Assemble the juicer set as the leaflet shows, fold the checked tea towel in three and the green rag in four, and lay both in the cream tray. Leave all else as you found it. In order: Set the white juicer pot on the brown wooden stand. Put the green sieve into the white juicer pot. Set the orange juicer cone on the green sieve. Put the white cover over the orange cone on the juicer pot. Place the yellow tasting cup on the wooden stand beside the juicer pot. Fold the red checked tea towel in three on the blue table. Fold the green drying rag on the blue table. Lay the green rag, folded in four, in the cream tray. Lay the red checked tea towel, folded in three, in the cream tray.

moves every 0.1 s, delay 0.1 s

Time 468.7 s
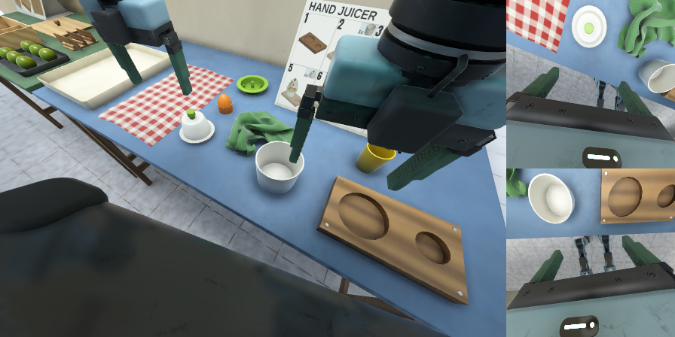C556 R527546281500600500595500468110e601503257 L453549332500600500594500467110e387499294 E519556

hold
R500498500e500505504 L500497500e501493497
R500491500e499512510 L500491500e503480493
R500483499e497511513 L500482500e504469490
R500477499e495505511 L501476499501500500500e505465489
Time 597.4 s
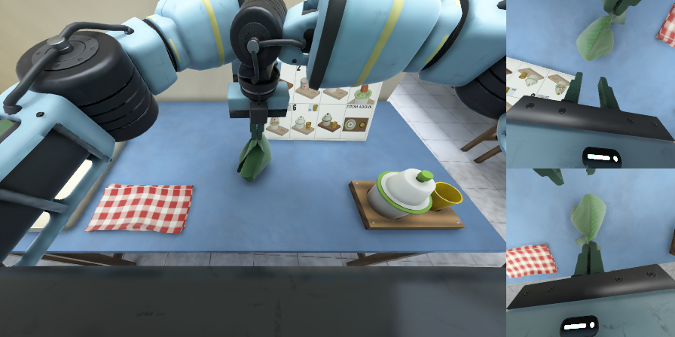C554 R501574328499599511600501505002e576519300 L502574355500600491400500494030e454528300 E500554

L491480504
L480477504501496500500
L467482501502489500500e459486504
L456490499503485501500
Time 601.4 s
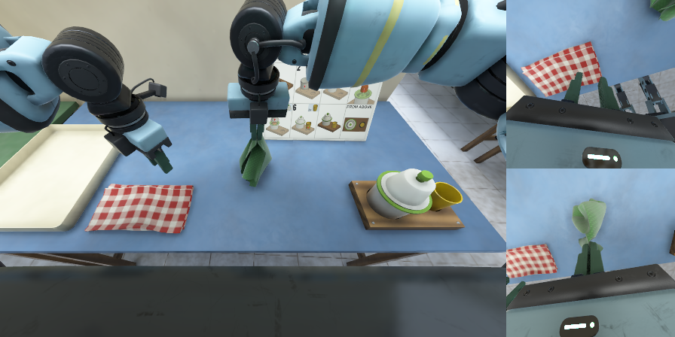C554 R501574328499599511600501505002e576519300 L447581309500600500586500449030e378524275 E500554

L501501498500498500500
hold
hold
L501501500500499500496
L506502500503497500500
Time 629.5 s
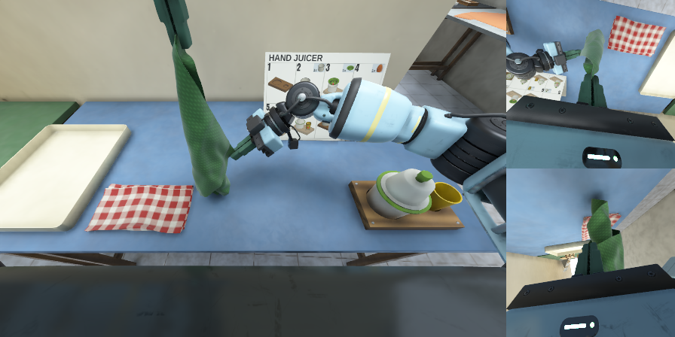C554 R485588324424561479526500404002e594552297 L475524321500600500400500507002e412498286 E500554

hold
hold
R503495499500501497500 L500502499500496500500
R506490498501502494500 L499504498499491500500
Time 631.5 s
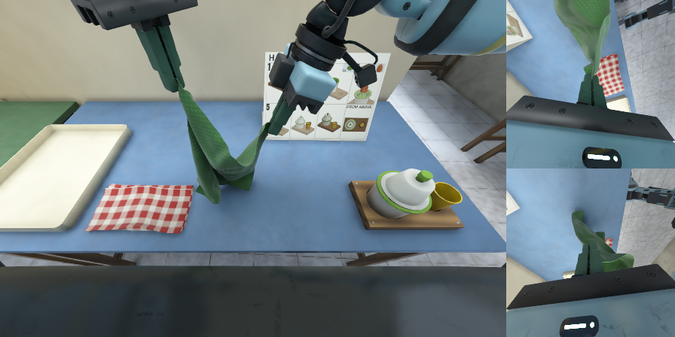C554 R511555314470595495509497400002e599510289 L470535312500600501447500415002e402495279 E500554

R524482490501503490500 L496505492499482499500e493497493
R525483489501502490500 L496506492500482500500e494498494
R525484489501502490500 L496506491500482501500e493502497
R525483489501503490500 L496505491500483500500e492506500
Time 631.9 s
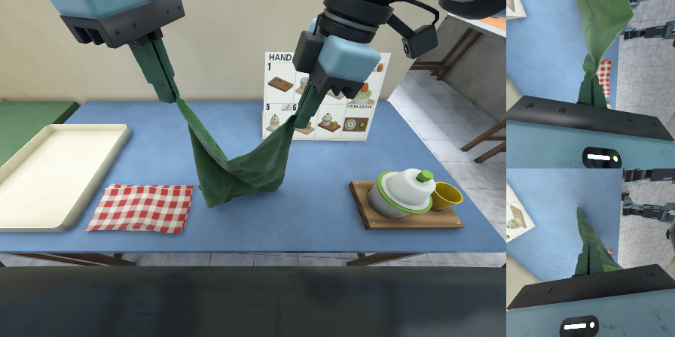C554 R522548309485599498505498400002e602503283 L468538308500600500472500404002e399495277 E500554

R525484489501503490500 L496505492500483500500e493504499
R524485490501502491500 L495505492500483500500
R519488492501502492500 L496504493500486500500
R513491494500502494500 L498503495500491500500e497503500
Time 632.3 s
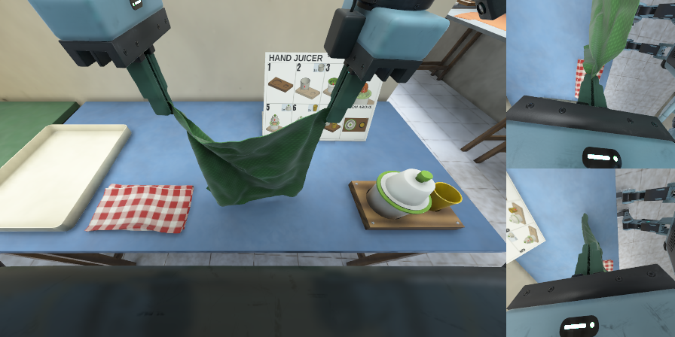C554 R532542305498600500501500400002e605498279 L467540305500600501496501400002e395496276 E500554

R507496497 L499502498499495500500
R502499500
hold
hold
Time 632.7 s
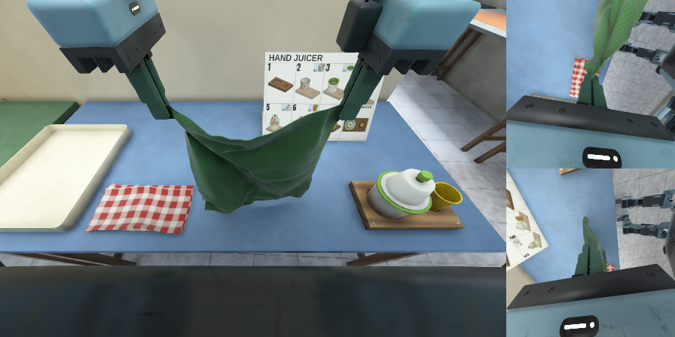C554 R534540304501600500500500400002e605498278 L466540304500600500500500400002e395497276 E500554

hold
hold
R501500500 L499500500
R503500500 L497500500
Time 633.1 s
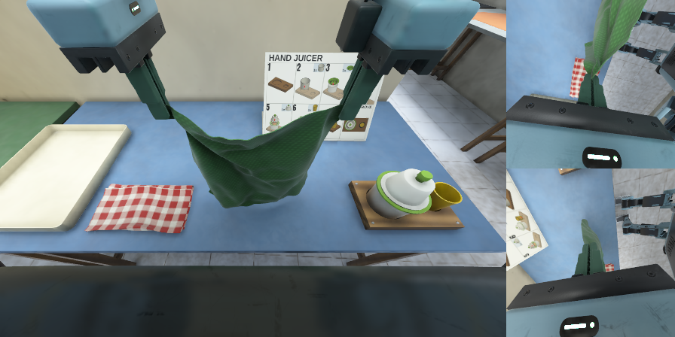C554 R534540304500600500500500400002e605498278 L466540304500600500500500400002e395497276 E500554

R505500500e503498496 L495499500
R505500500 L495500500
R505500500 L495500500
R505500500 L495500500
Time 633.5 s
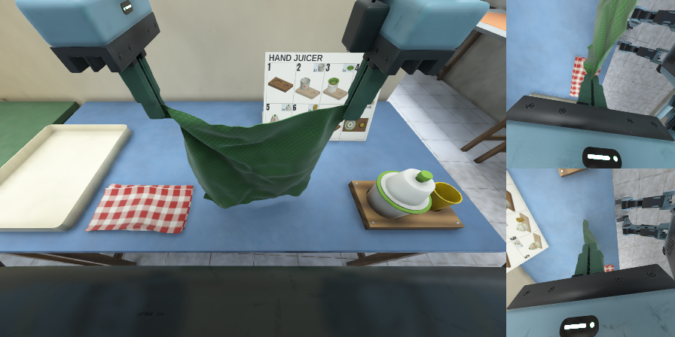C554 R536540304500600500500500400002e607498276 L464540304500600500500500400002e393498275 E500554

R505500500 L495500500
R505500500 L495500500
R505500500 L495500500
R505499500 L495500500
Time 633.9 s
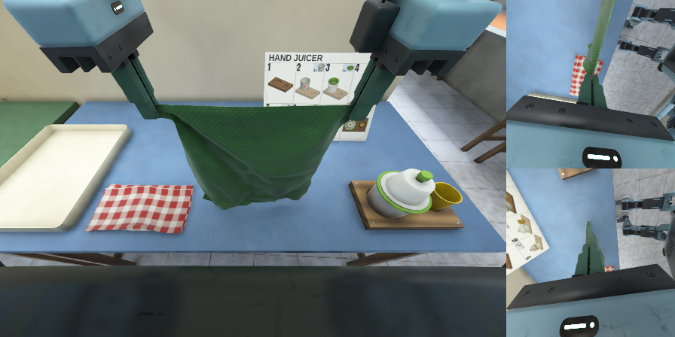C554 R538540304500600500500500400001e609498276 L462540304501600500500500400002e392498274 E500554

R504499500 L496500500
R499500500 L501500500
hold
hold
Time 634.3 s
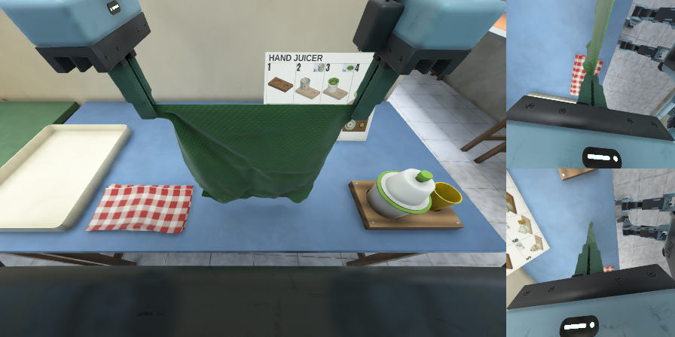C554 R538540304500600500500500400001e609498276 L462540304500600500500500400002e392498274 E500554

hold
hold
hold
hold
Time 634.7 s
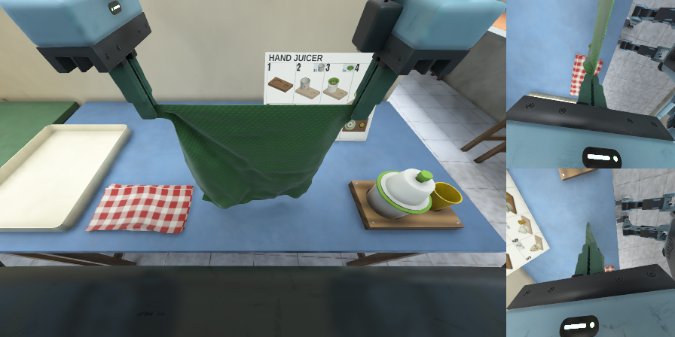C554 R538540304500600500500500400001e609498276 L462540304501600500500500400002e392498274 E500554

hold
hold
hold
hold
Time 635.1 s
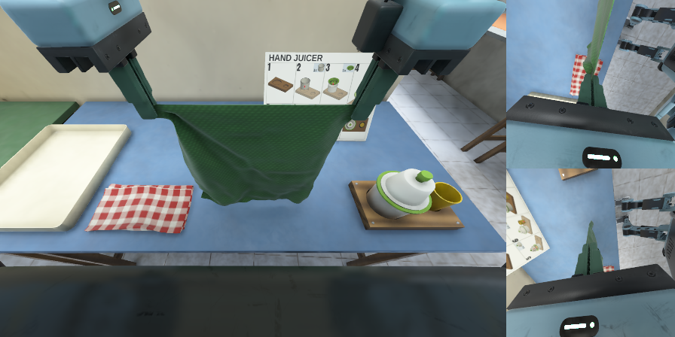C554 R538540304500600500500500400001e609498276 L462540304501600500500500400002e392498274 E500554

hold
hold
hold
hold
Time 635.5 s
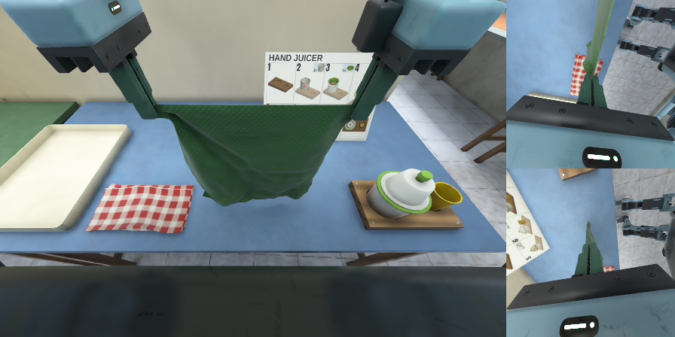C554 R538540304500600500500500400001e609498276 L462540304501600500500500400002e392498274 E500554

hold
hold
hold
hold
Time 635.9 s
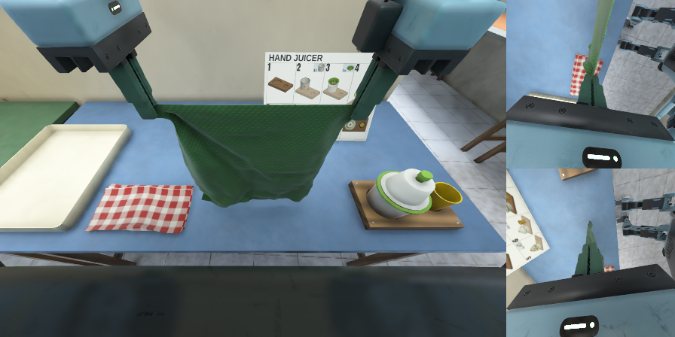C554 R538540304500600500500500400001e609498276 L462540304500600500500500400002e392498274 E500554

hold
hold
hold
hold
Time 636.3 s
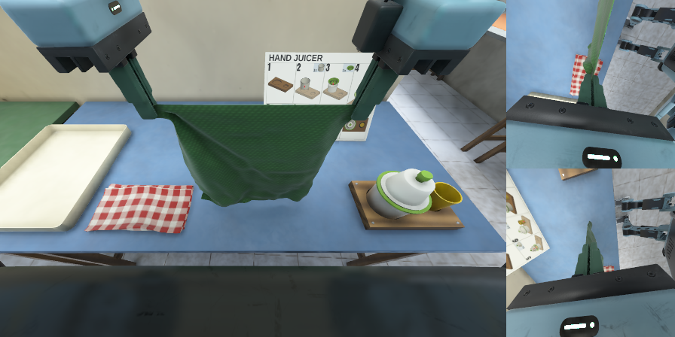C554 R538540304500600500500500400001e609498276 L462540304500600500500500400002e392498274 E500554

hold
hold
hold
R499502485497500500500 L498502485497500500500
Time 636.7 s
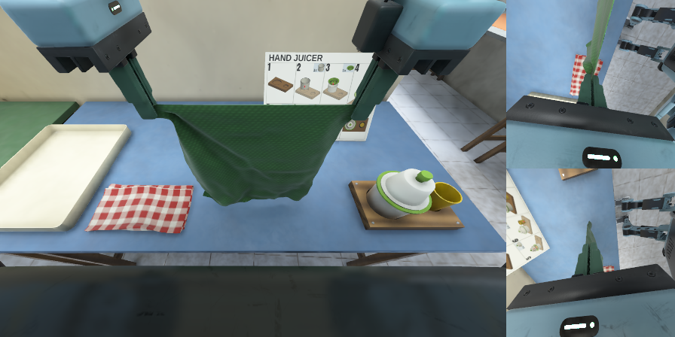C554 R538540304500600500500500400001e609498276 L462540304500600500500500400002e392498274 E500554

R498505469494500500500 L498505469494500500500
R497507455491500500500 L497507455491500500500
R496509447488500500500 L497509446488500501500e489510498
R495513444486500500500e505510503 L496513444486499501500e489512499
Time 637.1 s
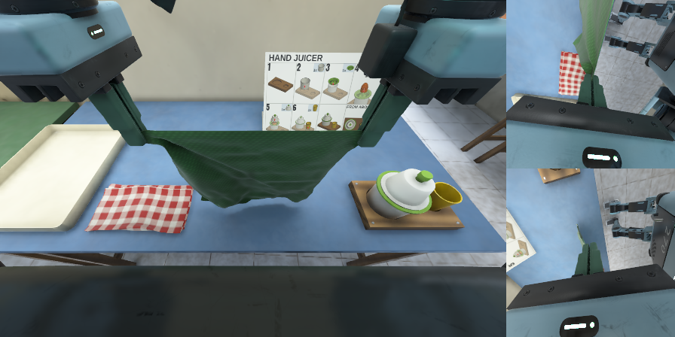C554 R537543286501599487501487401001e611499274 L461543286500599488500488401002e387501273 E500554

R495518447486500501500e505513505 L497518447486499500500e490510497
R496530457489500501500e504513505 L498530457489500500500e491512500
R497541469493500500500e503515508 L498542469493500500500e493516504
R499550484e501519511 L499550484496500500500e495520508
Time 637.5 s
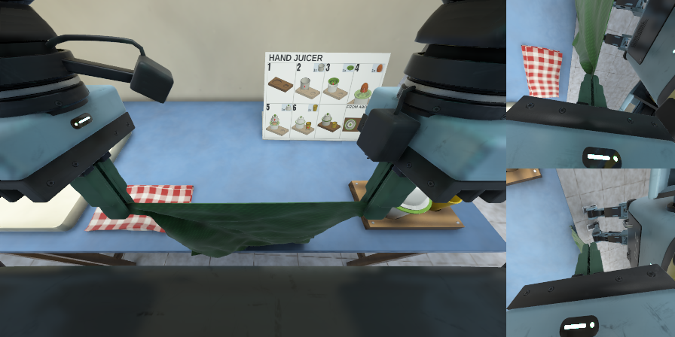C554 R536556268501596472501472404001e613505277 L460556267500596473501473404002e383506273 E500554

R499554496e500523513 L500554497e497522512
R500554505e499525514 L500554505e500525513
R500553511e498526514 L500553511501500500500e500525513
R500551519503500500500e497525513 L500550520504500500500
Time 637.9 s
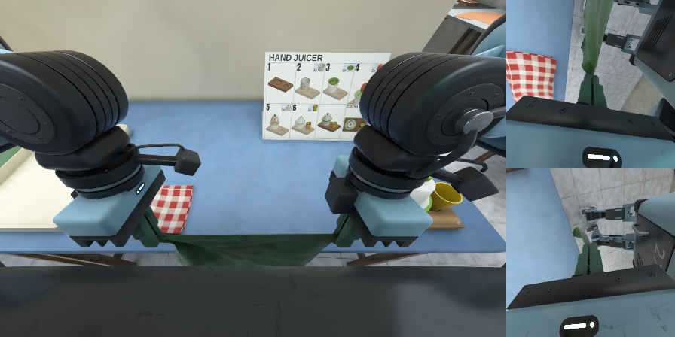C554 R535580269501596471501471404001e612515283 L460580268500596471501471404002e384517278 E500554

R500547528506500500500e497522511 L500546529506500500500
R501542536507500500500e497520509 L500542537507500500500
R501536542508501500500e495517508 L500537542508500500500
R500531547508500500500e495514508 L500531546508500500500
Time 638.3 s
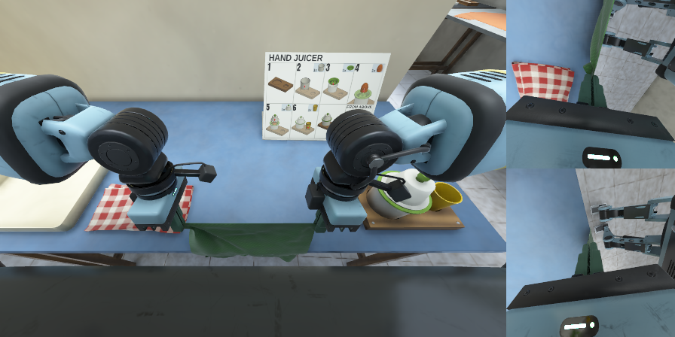C554 R535599283500598480500480402001e610525287 L460599283500598480500480402002e386526283 E500554

R500526549507500500500 L500525549507499500500
R501521550506500500500 L499521551506499500500
R501516551505500500500 L500516552505500500500
R501512552504501500500e488506508 L500511552504500500500e513506510
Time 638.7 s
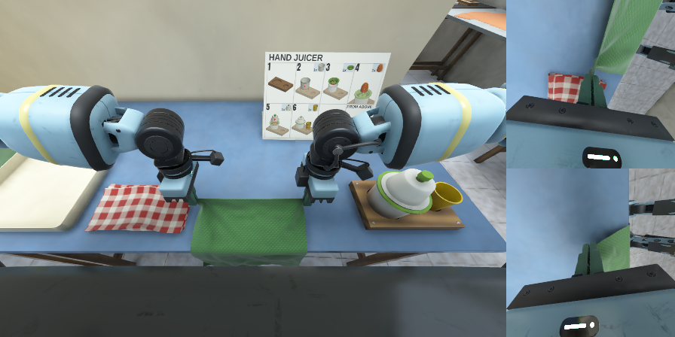C554 R535608305500599488501488401001e606530291 L460609304500599488501488401002e390532287 E500554

R501509553504500500500e486504509 L500509553504500500500e515503510
R501508552504500500500e485506509 L500507553505500499500e516504510
R500508552504500500500e483508510 L500507553504500500500e517508510
R500507553504500500500e480509510 L500507554504500500500e519508511
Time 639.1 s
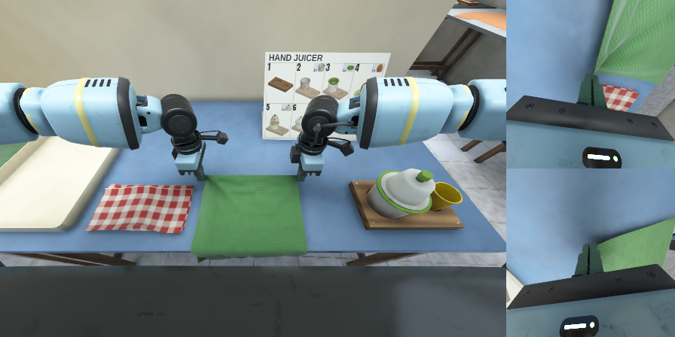C554 R535613328500600493501493400001e599534295 L459613327500600493500493400002e397535292 E500554

R500507553504500500500e479510510 L500508553504499500500e522509511
R500507553504500500500e476511510 L500506553505499500500e524509511
R501507550504501500500 L500506550504500500500e527509511
R501505540504501500500 L500504541503500500500
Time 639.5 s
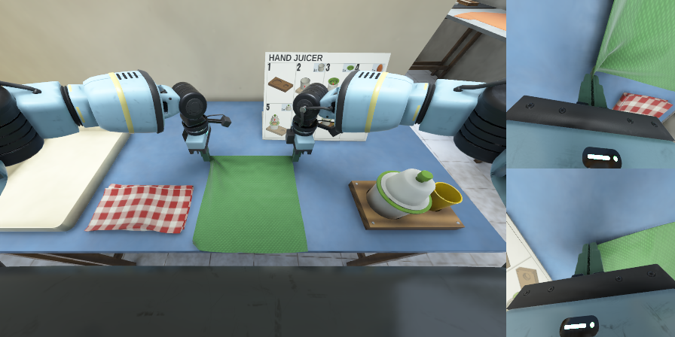C554 R535617350501600497501497400001e588539300 L459617349500600498501498400002e408539298 E500554

R500503529 L500503529503500500500
R500501516 L500501516
R500499506 L500499507
hold
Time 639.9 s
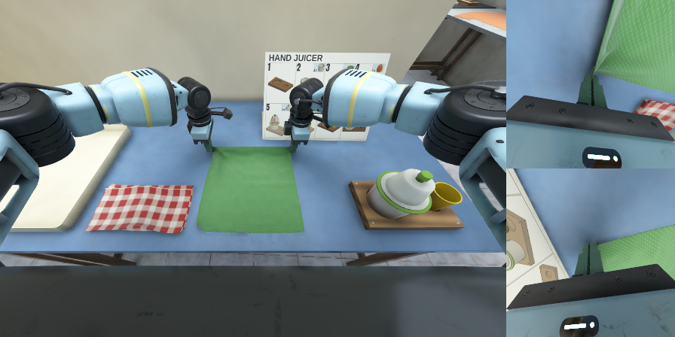C554 R535618358501600500500500400001e583542301 L459618358499600500500500400002e414542299 E500554

hold
hold
hold
R500490491501500500500 L499491491
R500480480 L499482481501500500500
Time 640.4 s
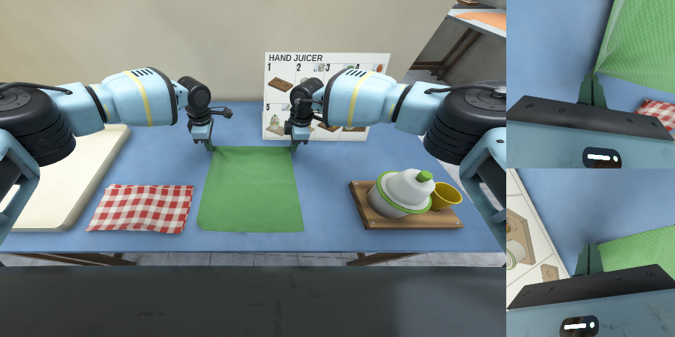C554 R535616356500600500500500400001e585540300 L459616356499600500501500400002e412541298 E500554

R500471470501500501500 L500473471502500499500
R499467464501500501500 L500470465e472477487
R499468459502500500500 L499471461501500500500e474476486
R499473455502500500500 L499476457501500500500e475480485
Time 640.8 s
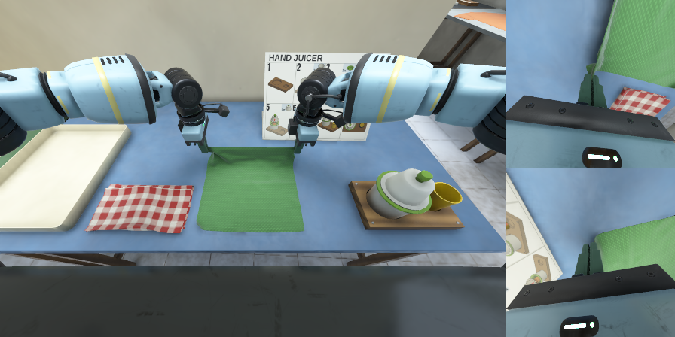C554 R535603342500600503501503400001e596530296 L459604342500600503501503400002e400531293 E500554

R499482452502500500500 L499483453502500500500e475485484
R499490450502500500500 L499491451502500500500e477489485
R499499450502500500500 L500500451502500500500e482495488
R499507452502500500500 L500508453502500501500e486499490
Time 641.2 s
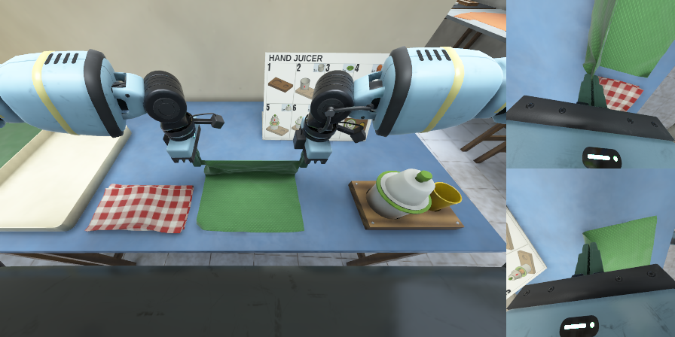C554 R535599320500600507501507400001e606524290 L459600321501600507501507400002e390526287 E500554

R500511459 L500512460502500500500e490501493
R500514466501500500500 L500513468501500500500
R499516471501500500500 L499515473501500500500
R499518474501500500500e500505502 L500518475501500500500
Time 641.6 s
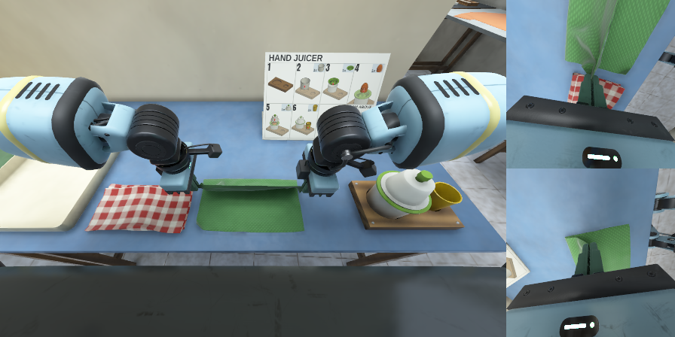C554 R535605304500600509501509400001e608526289 L459606306500600509501509400002e387528285 E500554

R499519475501500500500 L500519476501500500500
R500520475502500500500 L500519476501500500500
R500521476 L500520477501500500500
R500520477501500500500 L499520477501500500500
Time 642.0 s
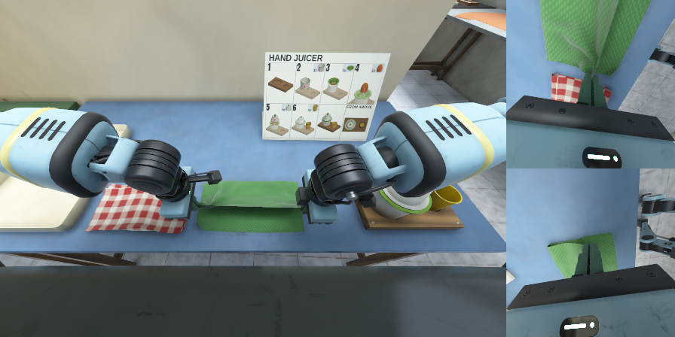C554 R535613293500599511501511401001e607530290 L459614295501599511501511401002e387533285 E500554

R500518479501500500500 L500517480502500500500
R499514483 L500514484
R500508490 L500508491
L500502497
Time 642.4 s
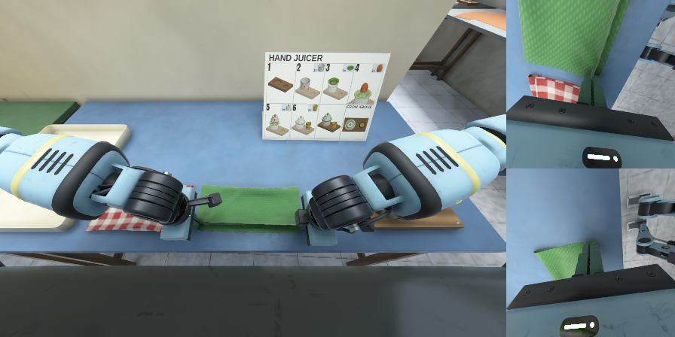C554 R535619286500599512501512401001e606536292 L459620288501599513501512401002e387538286 E500554

R500500500
L500500500
R500500500501500500540 L500500500500500500540
R500500500501500500540 L500500500500500500540
R500500500500500500540 L500500500500500500535
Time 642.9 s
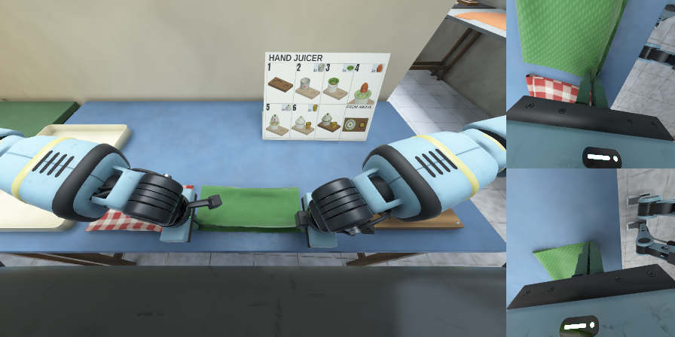C554 R535619286500599513501513401013e606536292 L459620288501599512501512401020e387538286 E500554

R500500500500500500527
hold
hold
hold
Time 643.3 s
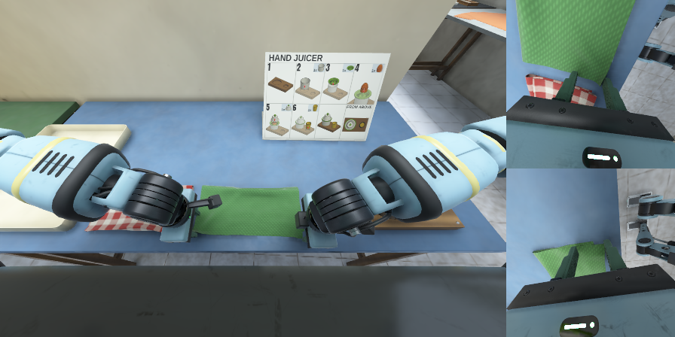C554 R535619286500599513501513401048e606536292 L459620288501599512501512401047e387538286 E500554

hold
R500498501e500496500 L500498500
R500490501e500489499 L500490501
R500480500499500500500 L500480500499500500500
R498475493494500500500 L501474493495500500500e500479497
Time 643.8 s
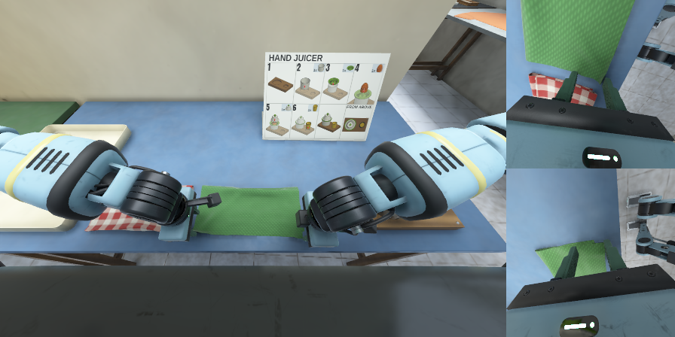C554 R535615286499599512501512401048e606532291 L459616288501599512501512401047e386535285 E500554

R496476486490499500500 L502474487490501501500e500479498
R493484488492493499500 L507482493491507501500
R489493494496488499500 L511491502494513500500
R487498500499484499500 L513498508497516500500
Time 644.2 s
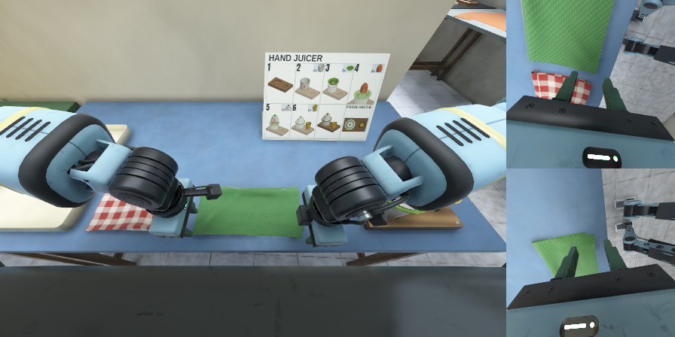C554 R532608281500600502510502401048e604527292 L462608285500600500491500400047e388529286 E500554

R487500503500482499500 L514501511499517499500
R487502503500482499500 L515502513499518499500
R485502503501482499500e481496509 L516502514499518499500
R484502504501482499500 L516502515499518499500e515500509
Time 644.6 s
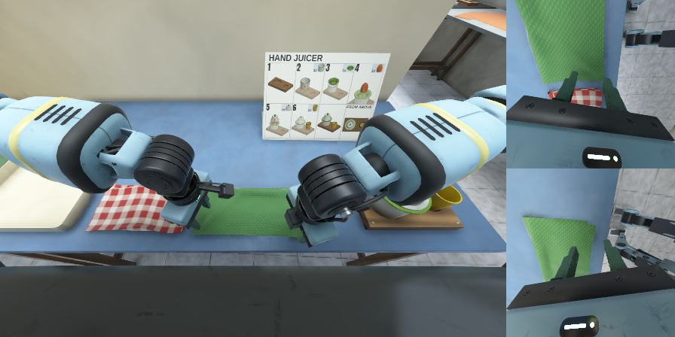C554 R526608282501600503537502407048e596526295 L468608291501600498464499407047e394529290 E500554

R485502504501482499500 L516502515499519499500
R485503505501482499500 L516502515500519499500
R485504504501483499500 L516504514499518499500
R484502504501483499500 L516502515499518499500
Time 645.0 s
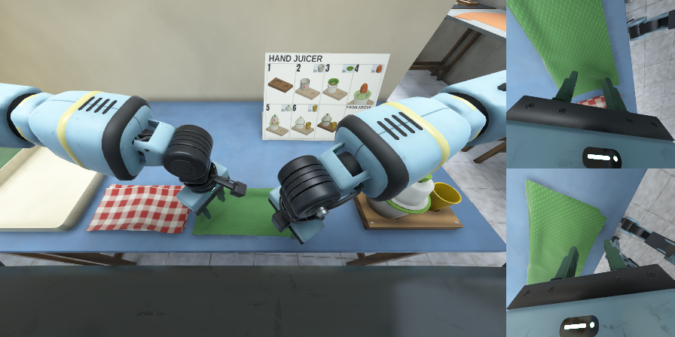C554 R519610285502600505561502421048e588526299 L476610298502600496439498420047e401531294 E500554

R484502504501482499500 L515502514500518499500
R484502504501482500500 L515503514500518499500
R484502504501482500500 L516503514499518499500
R485503504501482499500 L516502514499518499500e519502507
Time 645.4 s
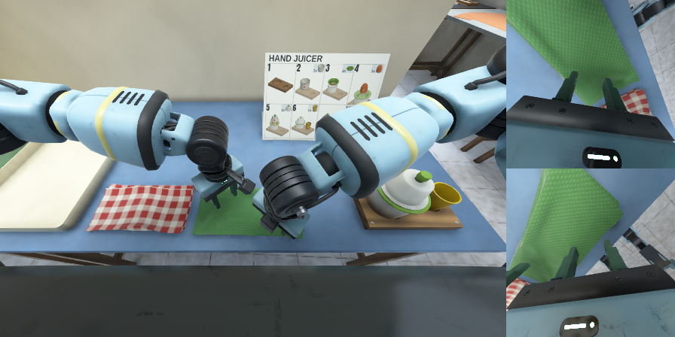C554 R512611286502600507580503441048e581527301 L482611304502600494420498440047e408533297 E500554

R484503504501482499500 L516502515500518499500e517500506
R484502504501482499500 L516502515500518499500
R484502505501482499500 L516502514499518499500
R485503504501482499500 L515503514499518499500
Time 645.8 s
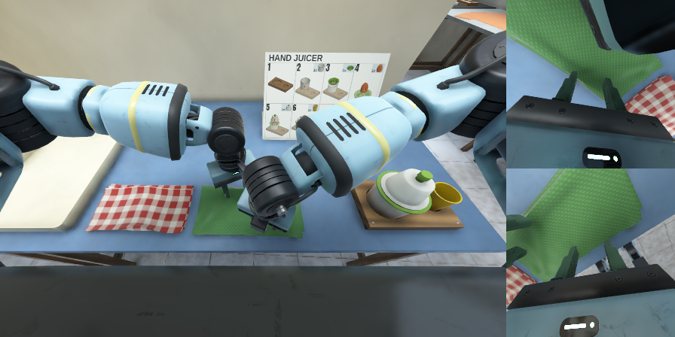C554 R505612288501600508594502465048e574528302 L489612310501600493406499465047e416535300 E500554

R485502504501482499500 L515502515500518499500
R485502504501483499500e485497501 L516503514500518499500
R485502503501484499500 L515503513499517499500
R488502503501487500500 L511502510500513499500
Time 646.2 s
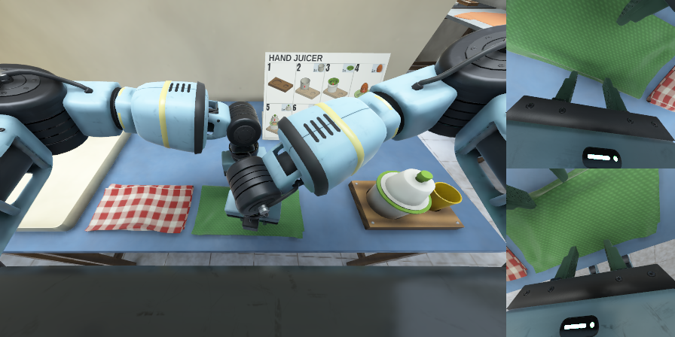C554 R498613289501599510600500491048e567527302 L496613317500600491400500491047e424538302 E500554

R492502502500491500500 L507501507500509499500
R496501501500495500500 L504500504500505500500
L502500502500502500500
hold
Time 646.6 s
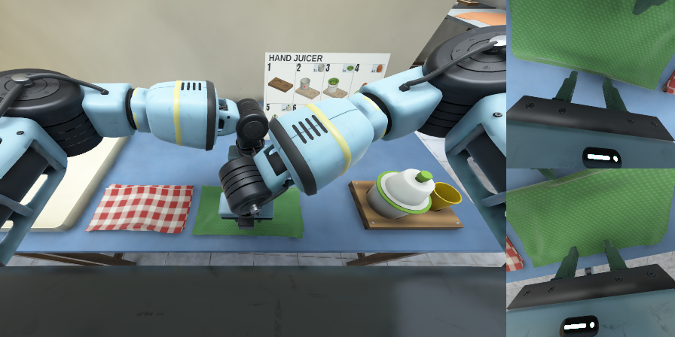C554 R496613290500599511600500500048e565528303 L498613319500600491400500500047e427539302 E500554

hold
hold
R500509500 L499509497
R500518499 L499519493e500506500
R500520499500500499500 L499521493
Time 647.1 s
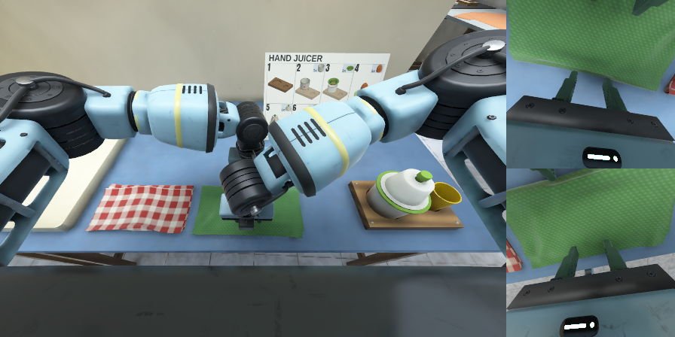C554 R496617290499599510600501500048e565531303 L498617318500600491400500500047e427540302 E500554

R500516500 L499518495
R500513500 L499516497
R500510500 L499512499
R500506500 L500507500
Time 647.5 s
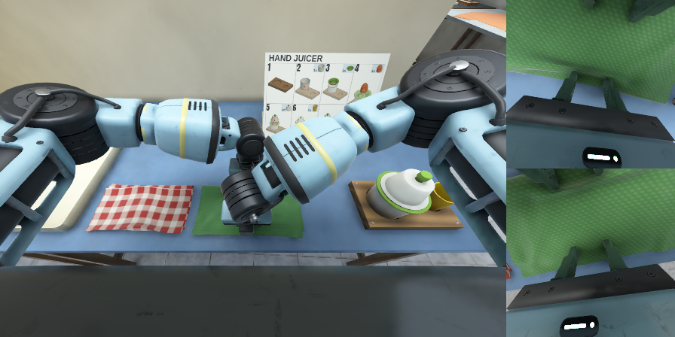C554 R496623290500599511600500500048e563535303 L498624316500600491400500500047e427544302 E500554

R500502500
hold
L500502500500500500500
R500502500500500500490 L500502500500500500490
R500502501500500500490 L500503499500500500490
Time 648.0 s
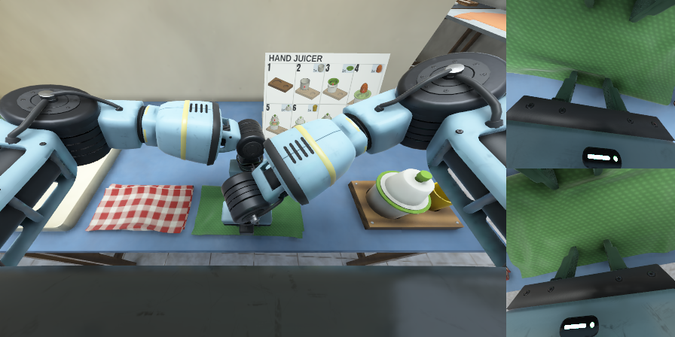C554 R496623290500599511600500500045e563535304 L498624316500600492400500500045e427544302 E500554

R501502501500500500490 L500503499500500500490
R501502502500500500490 L500503498499500500490
R501502502500500500490 L500503498499500500490
R501502502500500499490 L500503498500500500490
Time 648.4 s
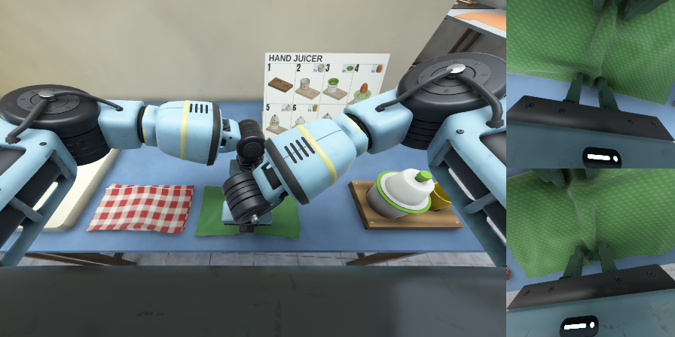C554 R496623290499599511600501500026e563535304 L498624316500600492400500500025e427544302 E500554

R501502503500500499490 L500503498500500500490
R500502503500500500491 L499503498499500500491
R500501503500500500492 L499502498499500500492
R500495502500500500495 L499496499
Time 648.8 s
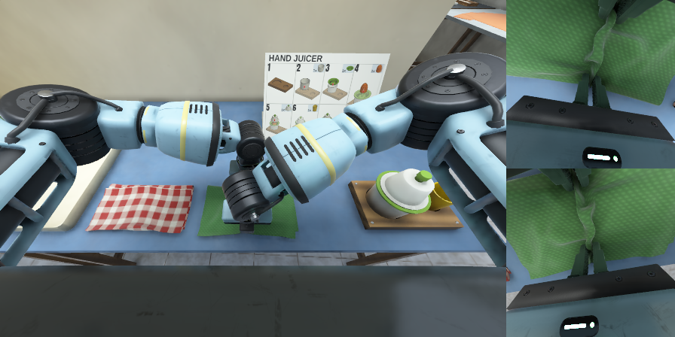C554 R496623291500599510600500500007e563535304 L498624315500600492400500500006e427544302 E500554

R500489501 L499490499500500500495
R500491500 L500491500500500500500
hold
hold
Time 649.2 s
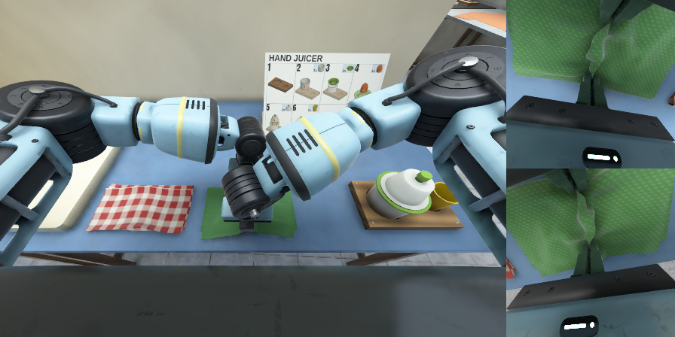C554 R496620291500599510600500500004e564533303 L498621315500600492400500500003e426543302 E500554

L500500500
hold
R500495500 L500495500
R501485500 L501485500
R503474500 L503474500e500484500
